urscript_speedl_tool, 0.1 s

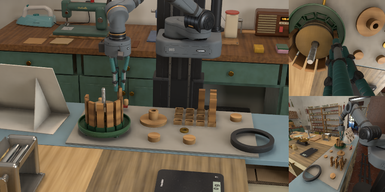R -95 716 1749, 1 100 0, 61 -1 79, 14. Camera 894, 0 40 92, 100 -1 0

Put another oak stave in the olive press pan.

speedl(in_tool([-0.001, 0.002, 0.013, 0.00, 0.00, 0.00]), a=5)
rq_move(238)
